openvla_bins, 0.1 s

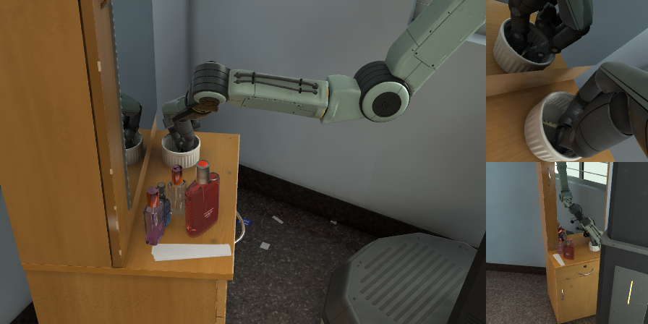R -138 -36 1360, 4 75 66, -55 -53 64, 0, tips 18 44 148, 23 67 150, 8 54 75, -13 52 67. Camera 967, 5 -79 -61

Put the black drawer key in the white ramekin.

128 128 128 128 128 128 9 128 125 128 128 131 128 128 128 129 128 127 130
